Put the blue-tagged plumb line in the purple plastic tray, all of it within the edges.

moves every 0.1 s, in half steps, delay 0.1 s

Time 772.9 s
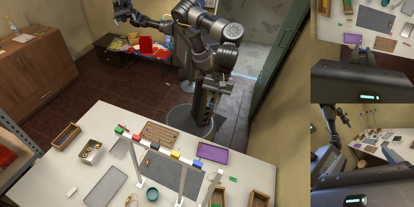C546 R447616542534523409406513468110e452647641 L552643379488597477411500545019e528570452

L537536489
L537530487
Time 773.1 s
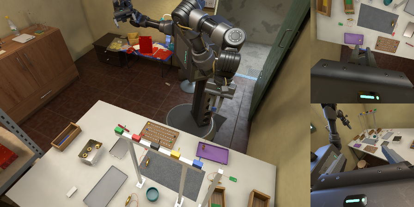C546 R447616543534523409406513468110e452647642 L555647378488597477411500545019e528571448

L537530487
L537534487
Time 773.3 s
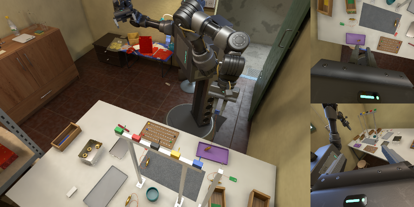C546 R447616542534523409406513468110e452647642 L559650377488597477411500545019e529571445

L537540487
L539550489
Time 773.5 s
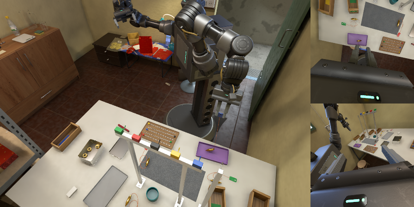C546 R447616543534523409406513468110e452647642 L563654375488597477411500545019e530572441

L540558492
L540564496
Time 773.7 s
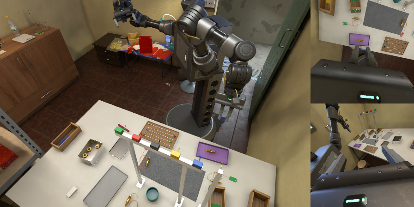C546 R447616543534523409406513468110e452647642 L566659374488597477411500545019e532573436

L538566495
L530568492
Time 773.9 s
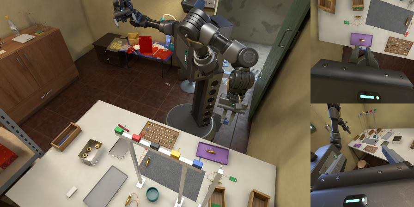C546 R447616542534523409406513468110e452647642 L570666374488597477411500545019e533575430

L517568485
L501572486
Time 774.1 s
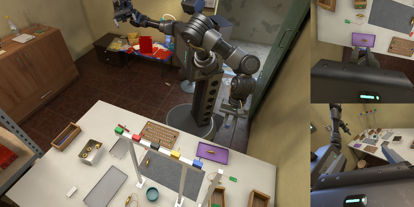C546 R447616543534523409406513468110e452647642 L573673373488597477411500545019e535578424

L484572489e494534458
L468572496e482534468
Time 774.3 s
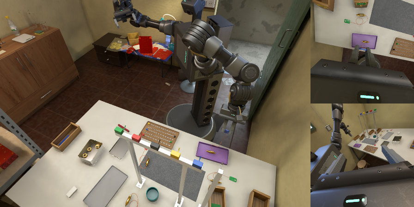C546 R447616542534523409406513468110e452647642 L573681371488597477411500545019e536582419

L458572504
L455570513
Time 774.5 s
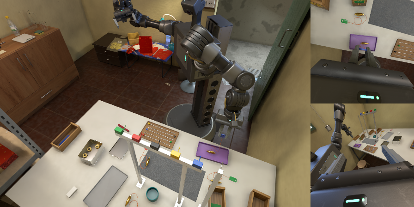C546 R447616542534523409406513468110e452647642 L569688371488597477411500545019e535585415

L458570518
L471570523
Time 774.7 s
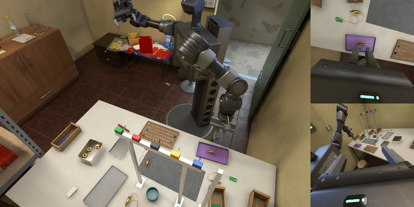C546 R447616542534523409406513468110e452647642 L565695372489597477411500545019e531589412

L487568524
L511566515
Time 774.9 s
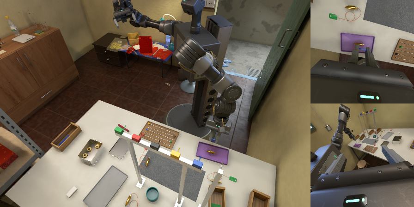C546 R447616542534523409406513468110e452647642 L562703375489597477411500545019e528594410

L532564502
L548564493
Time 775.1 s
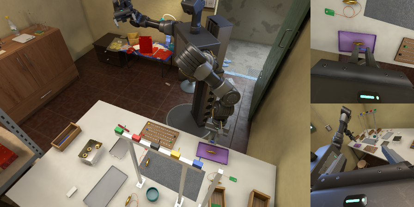C546 R447616543534523409406513468110e452647642 L564709376489597477411500545019e528598405

L553562490
L553556492e563542449
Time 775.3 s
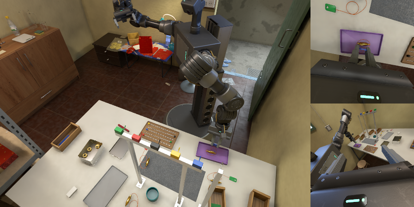C546 R447616542534523409406513468110e452647642 L569716375488597477411500545019e533603399

L546550495
L535544497
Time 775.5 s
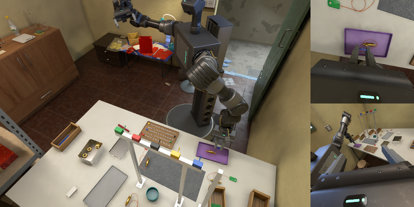C546 R447616542534523409406513468110e452647642 L574722374488597477411500545019e540608394

L525536497
L513530498
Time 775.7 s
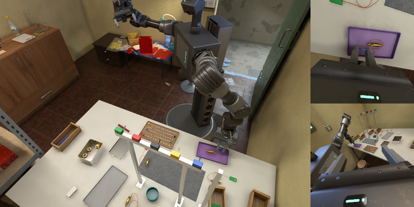C546 R447616543534523409406513468110e452647642 L577726374488597477411500545019e545612390

L504522499
L502512500
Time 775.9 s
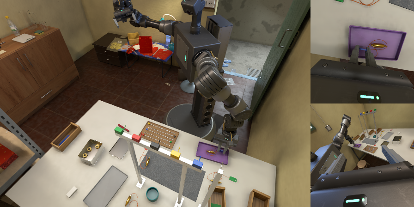C546 R447616542534523409406513468110e452647642 L578729374488597477411500545019e547614388

hold
hold
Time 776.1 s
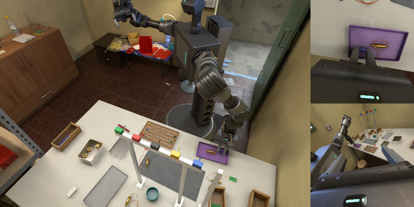C546 R447616542534523409406513468110e452647642 L579730374488597477411500545019e547616387

hold
L500500500500500500516
hold
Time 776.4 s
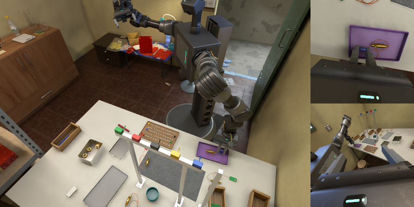C546 R447616542534523409406513468110e452647642 L579730374488597477411500545019e547616387

hold
hold
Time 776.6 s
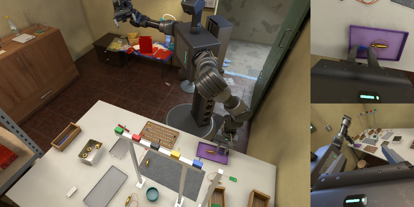C546 R447616542534523409406513468110e452647642 L579730374488597477411500545035e547616387

hold
hold
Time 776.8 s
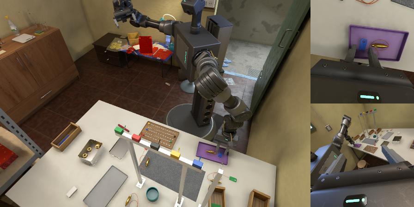C546 R447616542534523409406513468110e452647642 L579730374488597477411500545035e547616387

L500488500
L500468502498500502500
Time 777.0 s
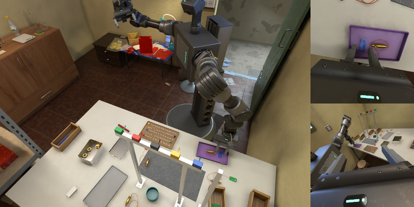C546 R447616542534523409406513468110e452647642 L579730374488597477411500545035e547616387

L499440504
L503414507495502503500
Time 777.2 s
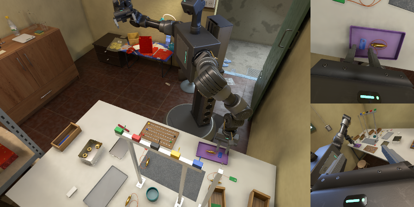C546 R447616542534523409406513468110e452647641 L579726374488596476411500545035e547614388

L504396509493502503500
L507394516493500503500e496422552
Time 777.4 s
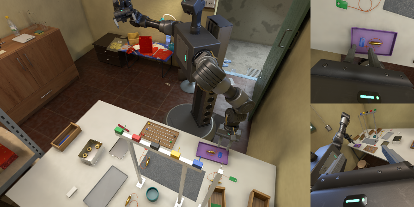C546 R447616542534523409406513468110e452647641 L579716375487596475411500546035e545608392

L507406516495500503500
L507428514497500504500
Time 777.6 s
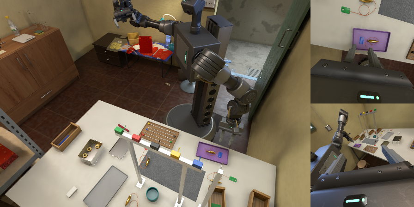C546 R447616542534523409406513468110e452647642 L580706376486595472411501545035e544600397

L506454509
L503480505
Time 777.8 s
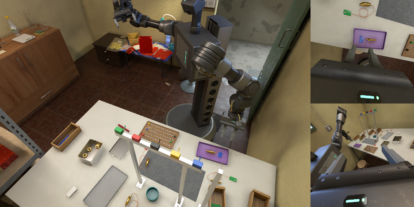C546 R447616543534523409406513468110e452647642 L580699378485595471411500545035e544594401

L500496500500500500500
hold
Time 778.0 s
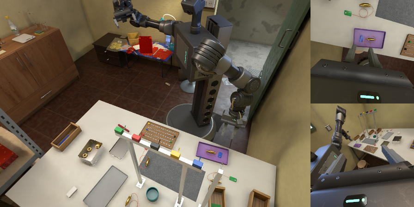C546 R447616543534523409406513468110e452647642 L581697378485595471411500545035e544592403

L500500500
hold
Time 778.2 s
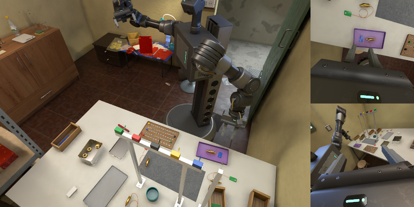C546 R447616542534523409406513468110e452647642 L580698378485595471411500545035e544592403

hold
hold
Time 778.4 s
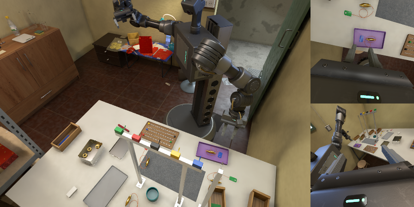C546 R447616542534523409406513468110e452647642 L581697378485595471411500545035e544592403

hold
hold
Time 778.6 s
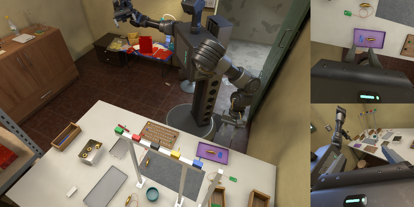C546 R447616542534523409406513468110e452647642 L581697378485595471411500545035e544592403

hold
hold
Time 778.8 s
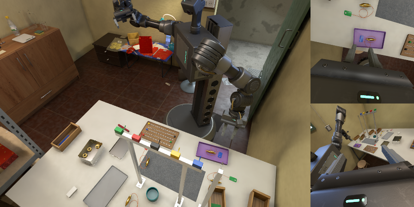C546 R447616542534523409406513468110e452647642 L581697378485595471411500545035e544592403

done
